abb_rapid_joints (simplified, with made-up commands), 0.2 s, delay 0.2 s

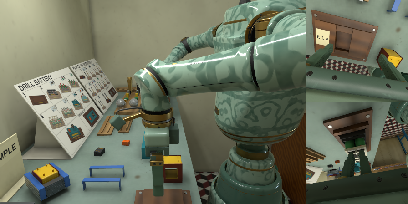R joints 81 66 -104 124 109 -42 144, 360 -152 876, 0 67 -75, -100 1 1, 13. L joints 90 83 -97 119 109 -92 65, 379 400 901, 0 0 -100, 0 -100 0, 110. Torso joints 312. Base. Camera 366 833 1198, 4 -96 -29, -100 -4 -3
T_ROB_R: MoveAbsJ [81.1,66.2,-103.8,123.9,108.9,-41.7,143.8], v10, fine, tool0;
T_ROB_R: g_MoveTo 13.3;
T_ROB_L: MoveAbsJ [89.9,82.5,-97.1,119.0,109.0,-92.2,65.0], v10, fine, tool0;
T_ROB_L: g_MoveTo 110.0;
Set_torso [311.7];
Set_base [0.0,0.0,0.0];

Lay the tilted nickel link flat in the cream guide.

T_ROB_R: MoveAbsJ [77.8,67.8,-101.2,122.9,117.1,-38.7,133.7], v80, fine, tool0;
Set_base [0.0,0.1,0.0];
